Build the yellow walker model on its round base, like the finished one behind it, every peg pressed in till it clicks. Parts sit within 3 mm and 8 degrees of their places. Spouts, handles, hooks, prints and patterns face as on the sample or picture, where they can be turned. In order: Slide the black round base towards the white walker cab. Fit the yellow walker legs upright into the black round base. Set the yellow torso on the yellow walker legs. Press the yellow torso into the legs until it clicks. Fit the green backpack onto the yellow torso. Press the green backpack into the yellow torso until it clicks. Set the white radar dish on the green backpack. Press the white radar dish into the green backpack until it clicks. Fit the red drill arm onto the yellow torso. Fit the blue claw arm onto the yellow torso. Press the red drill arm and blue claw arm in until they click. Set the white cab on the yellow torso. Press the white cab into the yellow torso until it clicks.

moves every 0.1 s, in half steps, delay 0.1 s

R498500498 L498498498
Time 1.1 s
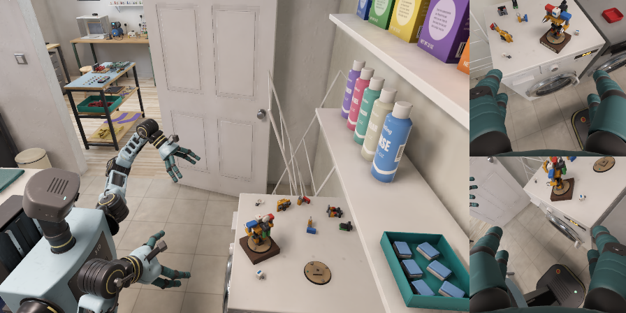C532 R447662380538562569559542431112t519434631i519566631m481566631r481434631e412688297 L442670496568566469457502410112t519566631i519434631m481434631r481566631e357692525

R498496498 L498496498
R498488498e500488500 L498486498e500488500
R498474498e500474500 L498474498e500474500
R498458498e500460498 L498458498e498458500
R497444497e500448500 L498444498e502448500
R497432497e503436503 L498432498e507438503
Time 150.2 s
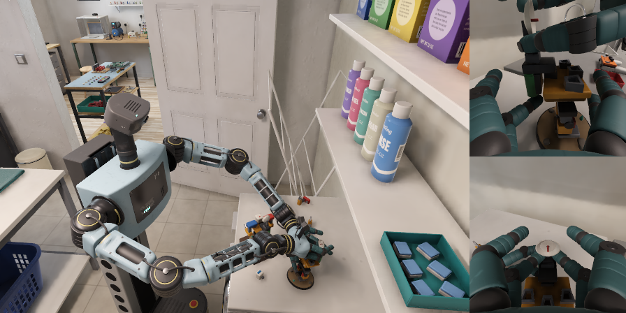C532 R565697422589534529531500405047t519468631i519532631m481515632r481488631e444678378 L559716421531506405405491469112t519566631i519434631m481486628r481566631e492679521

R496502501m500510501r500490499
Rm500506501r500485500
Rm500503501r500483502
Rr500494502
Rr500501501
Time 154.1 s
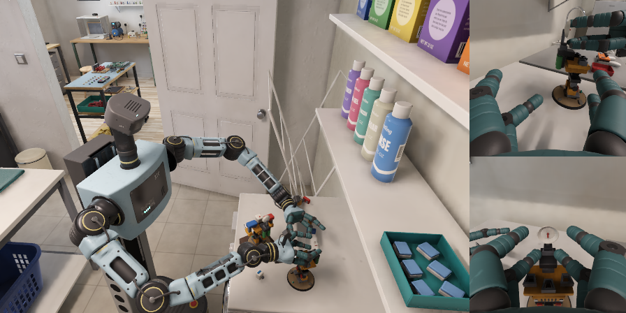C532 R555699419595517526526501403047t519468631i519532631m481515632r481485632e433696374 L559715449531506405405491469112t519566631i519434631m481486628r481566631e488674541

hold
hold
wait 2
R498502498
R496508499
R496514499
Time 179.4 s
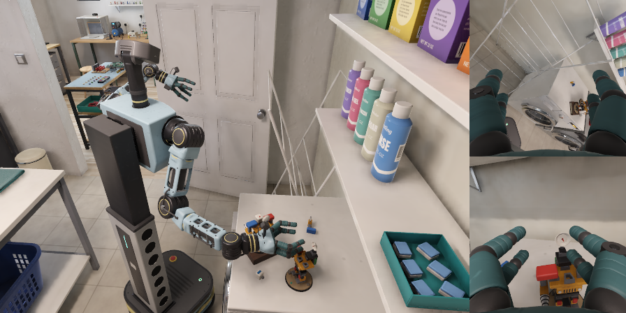C532 R544690424599504515514507401055t519464631i519535631m481535631r481464631e431692465 L432636622587549489531430435112t519566631i519434631m481434631r481566631e322653618

R573410551524546523500e524498480
R565436559526552517500e571544558
R555464559530560516500e608568623
R544500556534568515500e620566676
R535526556536572514500e621544706
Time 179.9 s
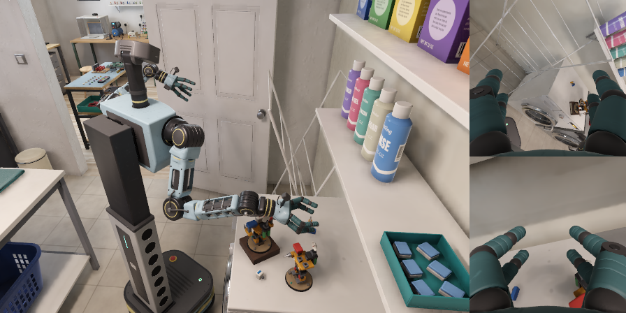C532 R557677434597521485481522404055t519464631i519535631m481535631r481464631e436694465 L432636622587549489531430435112t519566631i519434631m481434631r481566631e322653618

R533552564536574514500e614512728
R536568578532574515500e608476738
R542578587533568519500e602444723
R548582592534562525500e601420690
R546582584540552530500
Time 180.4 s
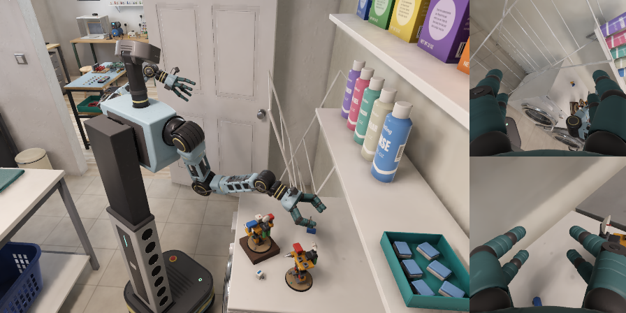C532 R564689446578537449437538432055t519464631i519536631m481535631r481464631e458697506 L432636622587549489531430435112t519566631i519434631m481434631r481566631e322653618

R539584571546544532500
R530580559555540533500
R520576553561538531500e593420548
R511568549562538529500
R506562546564538528500
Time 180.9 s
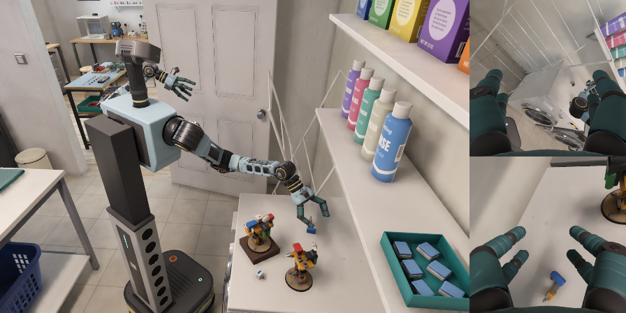C532 R570705458551568447414540467055t519464631i519536631m481535631r481464631e476681526 L432636622587549489531430435112t519566631i519434631m481434631r481566631e322653618

R503556540562540529500
R501550533560540529500
R501544524559540532500
R502538516558538536500
R502532510554536537500
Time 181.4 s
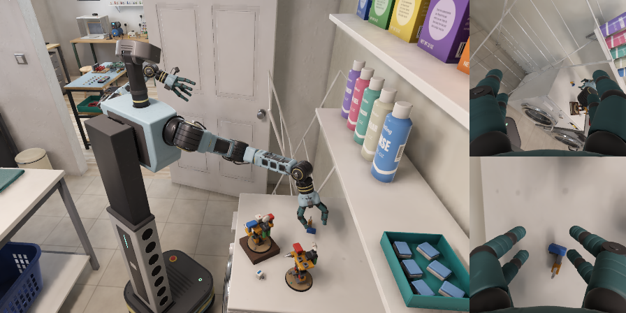C532 R571716466524592470404527506055t519464631i519536631m481535631r481464631e493668526 L432636622587549489531430435112t519566631i519434631m481434631r481566631e322653618

R503524505549532536500
R503518503537526528500
R500510500527518520500
R498506500
R498502500510506506500
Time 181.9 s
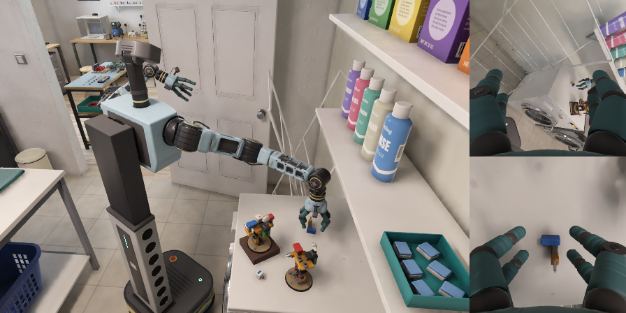C532 R571721467501600494404502529055t519464631i519536631m481535631r481464631e506660513 L432636622587549489531430435112t519566631i519434631m481434631r481566631e322653618

hold
hold
R498498498500500500500
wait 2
R498506498
R498516498
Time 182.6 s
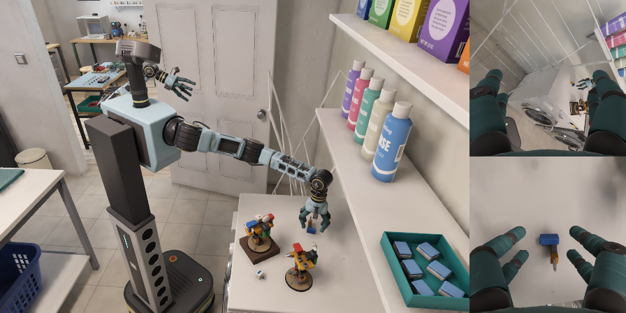C532 R571722468499600497405500530055t519464631i519536631m481535631r481464631e507659510 L432636622587549489531430435112t519566631i519434631m481434631r481566631e322653618

R496532499
R496544499
R496548499
R496546499
R495538497
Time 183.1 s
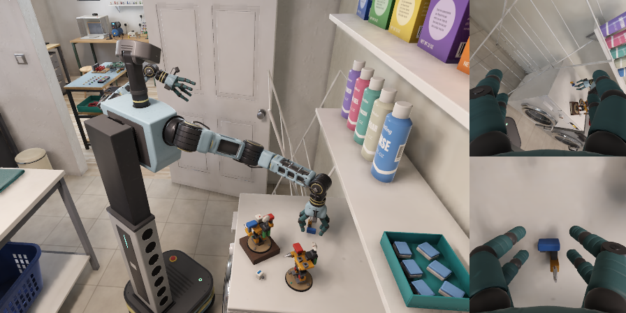C532 R571728468499600497405500530055t519464631i519536631m481535631r481464631e507661509 L432636622587549489531430435112t519566631i519434631m481434631r481566631e322653618

R496528499
R498518498
hold
R498502498
hold
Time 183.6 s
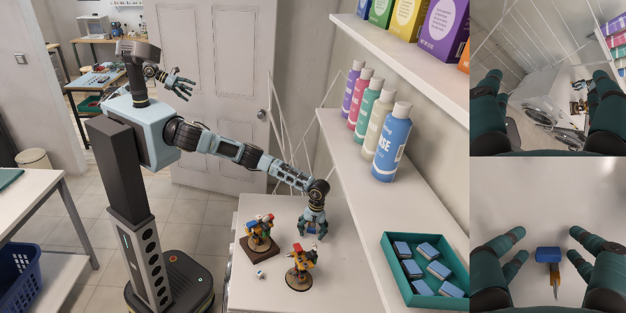C532 R570733467499600497405500530055t519464631i519536631m481535631r481464631e506663507 L432636622587549489531430435112t519566631i519434631m481434631r481566631e322653618

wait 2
Rm500487500r500513500
Rm500485500r500514501
Rm500485500r500514500
Rm500485499r500514499
Rm500485498r500515498
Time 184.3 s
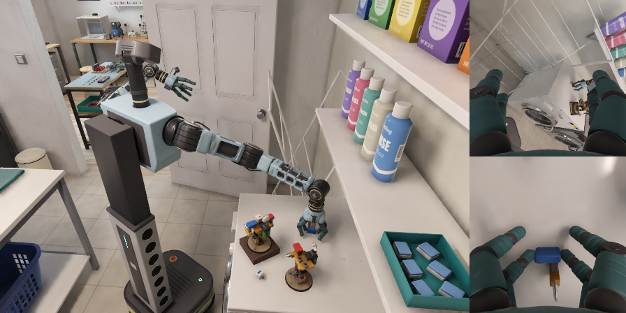C532 R570733467499600497405500530055t519464631i519536631m481525632r481474632e506663507 L432636622587549489531430435112t519566631i519434631m481434631r481566631e322653618

Rm500484497r500515498
Rm500485497
Rr500515497
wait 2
R498494498
R498484498
R497466497498498498500
R496446493495496495500
